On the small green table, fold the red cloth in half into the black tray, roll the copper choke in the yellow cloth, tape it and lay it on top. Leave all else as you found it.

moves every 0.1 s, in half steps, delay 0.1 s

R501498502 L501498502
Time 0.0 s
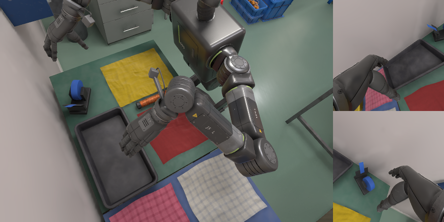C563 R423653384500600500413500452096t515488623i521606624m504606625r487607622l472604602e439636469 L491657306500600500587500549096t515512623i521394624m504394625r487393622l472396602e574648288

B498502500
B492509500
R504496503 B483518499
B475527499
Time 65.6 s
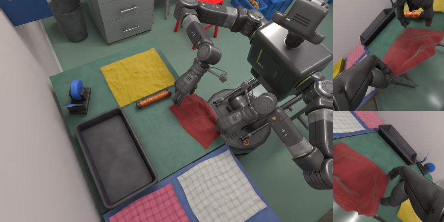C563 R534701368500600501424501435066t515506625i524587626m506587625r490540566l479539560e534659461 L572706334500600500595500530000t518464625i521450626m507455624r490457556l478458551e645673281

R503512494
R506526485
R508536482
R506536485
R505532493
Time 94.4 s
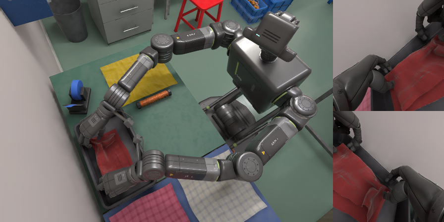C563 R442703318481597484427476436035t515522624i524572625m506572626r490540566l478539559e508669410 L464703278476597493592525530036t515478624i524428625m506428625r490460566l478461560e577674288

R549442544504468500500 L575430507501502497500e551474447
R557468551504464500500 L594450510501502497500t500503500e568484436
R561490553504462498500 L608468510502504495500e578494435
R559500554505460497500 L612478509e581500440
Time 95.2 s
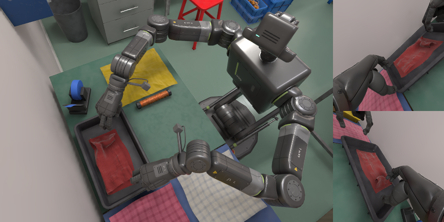C563 R460692334489598483459480411050t515514624i524579625m506580626r490540566l478539559e503667437 L496686281479598493594522527060t515491624i524416625m506416625r490460566l478461560e603669267

R558502553505460497500 L611480512502504495500e580496472
R560504552505460497500 L611480512502504495500e585490476
R560504552506460499500 L612478509502504495500
R560504552504460500500 L612480509502504495500
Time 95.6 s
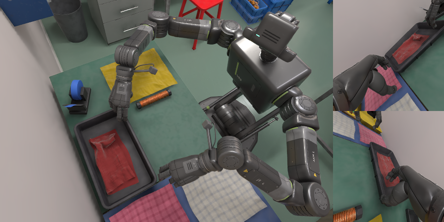C563 R473693346495599484488483402050t515514624i524579625m506580626r490540566l478539559e503671448 L520682284481598495595520525060t515491624i524416625m506416625r490460566l478461560e621668261

R560506552505460497500e505510534 L613480511503504496500
R558506553505462497500e507508533 L611480512503504496500
R558504553505462497500e507508530 L606480511502504495500
R558502553505460497500e507508526 L598480508
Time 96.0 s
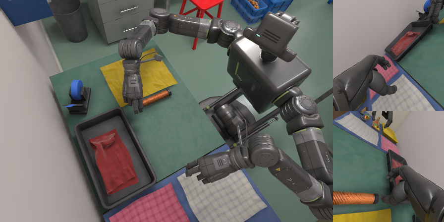C563 R485694356499599486514486402051t515514624i524579625m506580626r490540566l478539559e504673456 L542679286483598496596518522060t515491624i524416625m506416625r490460566l478461560e638667259

R557504551505460497500 L582484508503502496500
R553504546505464497500 L563488507503502496500
R543504538504472498500 L537492505501502497500
R531502528502480499500
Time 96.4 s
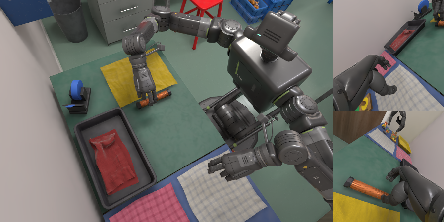C563 R496695366504599490539489409051t515514624i524579625m506580626r490540566l478539559e506674461 L559676287485599497597515521060t515491624i524416625m506416625r490460566l478461560e652667260

R518500515502488499500
hold
hold
hold
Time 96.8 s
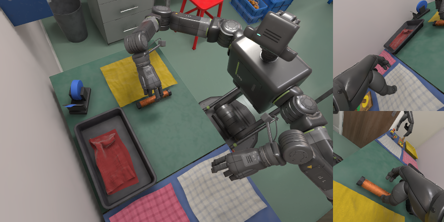C563 R500696370505599491548490413051t515514624i524579625m506580626r490540566l478539559e506675463 L561676288485599497597515521060t515491624i524416625m506416625r490460566l478461560e654667261

hold
hold
L501498502
hold
R501500502
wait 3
R501512506
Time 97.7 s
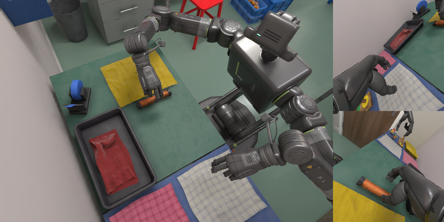C563 R500696370505599491548490413051t515514624i524579625m506580626r490540566l478539559e506675463 L561676288485599497597515521060t515491624i524416625m506416625r490460566l478461560e654667261

R502530508500502500500
R503544510
R504544507
R502542504
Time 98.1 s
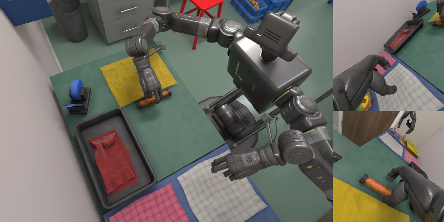C563 R500702371505599491547490412051t515514624i524579625m506580626r490540566l478539559e507678465 L561676288485599497597515521060t515491624i524416625m506416625r490460566l478461560e654667261

R501534502e504508507
R501520502
hold
hold
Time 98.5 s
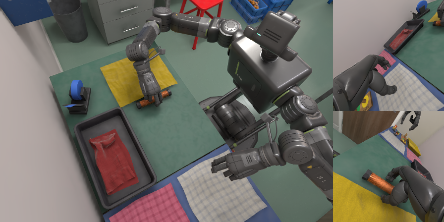C563 R500708371505599491547490412051t515514624i524579625m506580626r490540566l478539559e508680466 L561676288485599497597515521060t515491624i524416625m506416625r490460566l478461560e654667261

hold
Rt500504500i500497500m500497500
Rt500506500i500495500m500494500
Ri500495500
Rt500505500i500495500m500494500
Rt500504500i500495500m500494500
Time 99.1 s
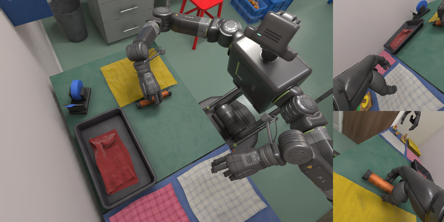C563 R500708371505599491547490412041t515519624i524575625m506575626r490540566l478539559e508680466 L561676288485599497597515521060t515491624i524416625m506416625r490460566l478461560e654667261

Rt500504500i500495500m500494500
Rt500504500i500495500m500494500
Rt500504500i500494500m500499499
Rt500505500i500499500
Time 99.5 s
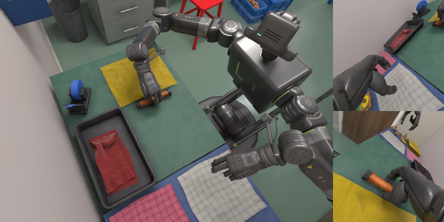C563 R500708371505599491547490412032t515523624i524570626m506570626r490540566l478539559e508680466 L561676288485599497597515521060t515491624i524416625m506416625r490460566l478461560e654667261

Rt500506499i499496499m500495498
Rt501517495i498491497m500488496r500501498l501500498
Rt503527490i498484495m500483494r500500497
Rt503529489i498484495m499483494l501501497
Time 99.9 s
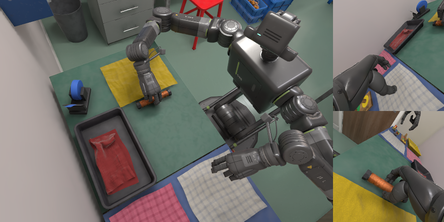C563 R500708371505599491547490412027t515526624i524568625m507568625r490541564l479539558e508680466 L561676287485599497597515521060t515491624i524416625m506416625r490460566l478461560e654667261

R501498502t503530489i498484495m499483494r500500497
Rr500500497l500500498
Rt503529489r500500497l500500498
Rr500500497l500500498
hold
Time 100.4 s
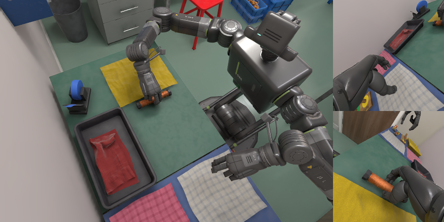C563 R500708371505599491547490412026t515527624i524568625m506568625r490540560l479540555e508680466 L561676288485599497597515521060t515491624i524416625m506416625r490460566l478461560e654667261

R501490502r500501497l500501498
R501478502
R501456502
R503430501r499501499l500501499
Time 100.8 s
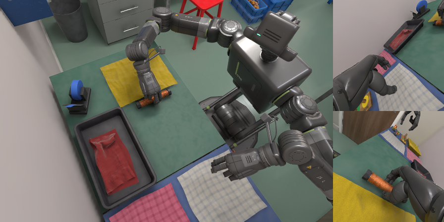C563 R500707371505600492547490412026t515526624i524567625m506567626r491541557l479541552e508680466 L560676287486599497597515521060t515491624i524416625m506416625r490460566l478461560e654667261

R503422501
R503434501
R503458501r500502499l500500499
R501478502
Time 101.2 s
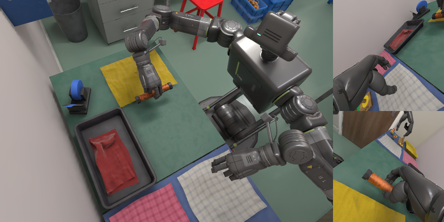C563 R500695371505599491547490412026t515526624i524567625m506567626r490542556l478542551e507675464 L561676288485599497597515521060t515491624i524416625m506416625r490460566l478461560e654667261

hold
R501494502
hold
hold
B497495500
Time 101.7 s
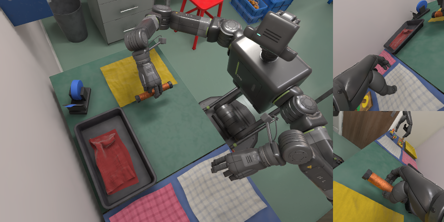C563 R500693371505599491547490412026t515526624i524567625m506567626r490543556l478542551e507674463 L561676288486599497597515521060t515491624i524416625m506416625r490460566l478461560e654667261

B492486500
B485476500
B480467500
B475458500
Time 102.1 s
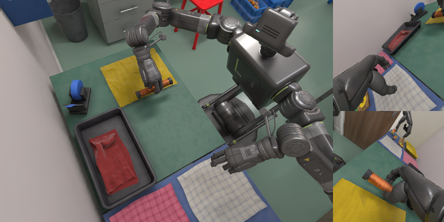C563 R501694376505600492547490412026t515526624i524567625m506567626r490543556l478542551e507674470 L561676293485599497597515521060t515491624i524416625m506416625r490460566l478461560e654667267

B471451500
B468447500
B466445499
B465443500
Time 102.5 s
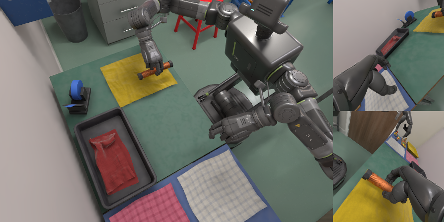C563 R501693400505599491547490412026t515526624i524567625m506567626r490543556l478542551e508674493 L562676317485599497597515520060t515491624i524416625m506416625r490460566l478461560e655667290

B466443500
B468445500
B470450500
B473456500
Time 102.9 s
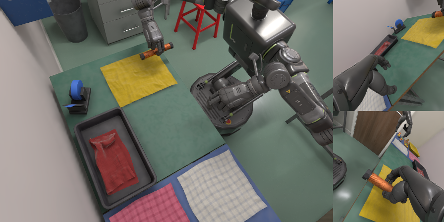C563 R502693433505599491547490412026t515526624i524567625m506567626r490543556l478542551e509674521 L563676349486599497597515520060t515491624i524416625m506416625r490460566l478461560e656667318

B477462500
B482470500
B488480500
B494490500
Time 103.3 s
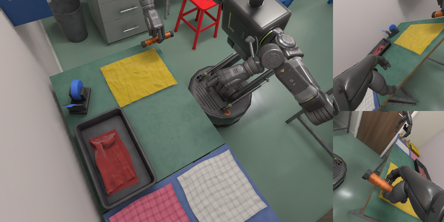C563 R503693449505599491547490412026t515526624i524567625m506567626r490543556l478542551e509675541 L563676365486599496597515520060t515491624i524416625m506416625r490460566l478461560e656667338

R503494496501500502500
R503494496
hold
hold
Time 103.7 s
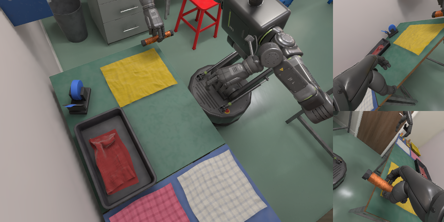C563 R503694451505600492547490412026t515526624i524567625m506567626r490543556l478542551e509674544 L563676367486599497597515521060t515491624i524416625m506416625r490460566l478461560e657667341

hold
hold
hold
R502494499500502500500t502530489
R499494494500508500500
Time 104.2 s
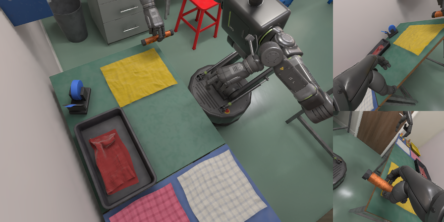C563 R503693452505600491547490412026t515526624i524567625m506567626r490543556l478542551e509674544 L563676368485599497597515520060t515491624i524416625m506416625r490460566l478461560e657667341

R496496484500516500500
R491496475500526500500
R488498470498532501500
R486498466498536501500
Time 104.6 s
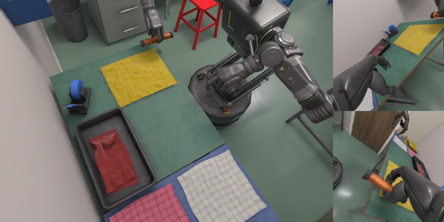C563 R502694449504600491538490408026t515526624i524567625m506567626r490543556l478542551e509674543 L563676368485599497597515521060t515491624i524416625m506416625r490460566l478461560e657667341

R486498462498538501500
R485498460500540500500
R487498459500540500500
R485498460498540501500e494484481
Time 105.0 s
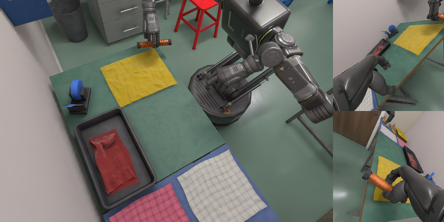C563 R499695441502600490513490401026t515526624i523567625m506567626r490543556l478542551e509673541 L563676368486599497597515521060t515491624i524416625m506416625r490460566l478461560e657667341

R486496462498540501500e495482478
R486498462499542503500e494482472
R486498462501542502500e493484465
R485498460500540500500e492486461
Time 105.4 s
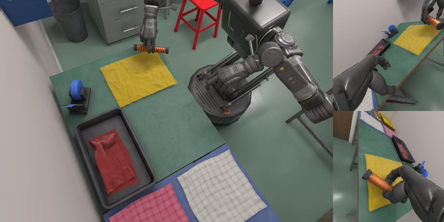C563 R495695433499600490485490402026t515526624i523567625m506567626r490543556l478542551e507670536 L563676368485599497597515520060t515491624i524416625m506416625r490460566l478461560e657667341

R485496460498540501500e493486458
R486498462498540501500e495486457
R486498462498540501500
R483498461500540500500
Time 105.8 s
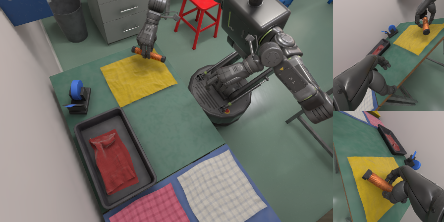C563 R492697425496599491459490409026t515526624i523567625m506567626r490543556l478542551e506667529 L563676368485599497597515521060t515491624i524416625m506416625r490460566l478461560e657667341

R485498460500542500500
R485500460500542500500
R486498462498540501500
R486502462501540502500
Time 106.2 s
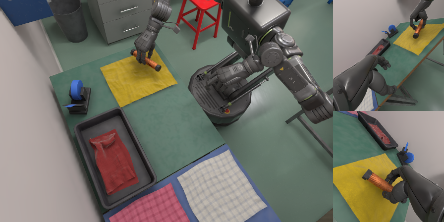C563 R489698416494600492436490424026t515526624i523567625m506567626r490543556l478542551e506665517 L563676368486599497597515521060t515491624i524416625m506416625r490460566l478461560e657667341

R486506462501540502500t501530489i499485496 L502496504
R487518464500538500500e509498433
R487530468498534501500e510506442
R493540483500520500500e506516465
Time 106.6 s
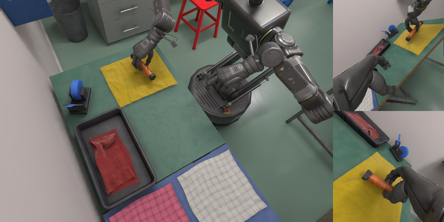C563 R486700408492600495418490444026t514526624i524567625m506567626r490543556l478542551e507664504 L564676368485599497597515521060t515491624i524416625m506416625r490460566l478461560e657667341

R497540495500508500500e501520486
R499524503e499514498
R502506504e500506500
R502498504e502502499
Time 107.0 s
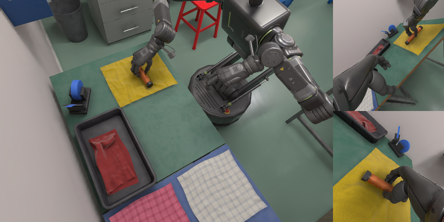C563 R485708406492600495413490452026t514526624i525567625m506567626r490543556l478542551e508668500 L563676368486599497597515521060t515491624i524416625m506416625r490460566l478461560e656667341

Rt503530488e501502497
hold
R501494502
hold
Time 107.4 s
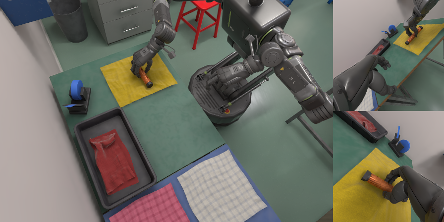C563 R485708406491599495413490452026t514526624i525567625m506567626r490543556l478542551e508668500 L564676368486599497597515521060t515491624i524416625m506416625r490460566l478461560e657667341

hold
R502494504
hold
Rt504531489
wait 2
R501498502t503522493i498490497m499488496
Rt501507498i499497499m500496499
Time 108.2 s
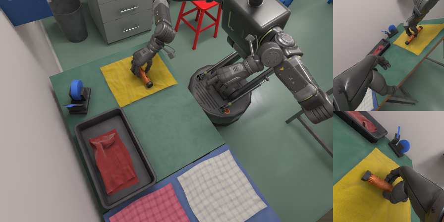C563 R485708406491600495413490452026t514526624i525567625m506567626r490543556l478542551e508668500 L563676368485599497597515521060t515491624i524416625m506416625r490460566l478461560e656667341

Rt500499500i500501500m500501500
Rt500499500i500501500m500501500
Rt500499500i500502500m500502500
Rt500498500i500502500m500502500
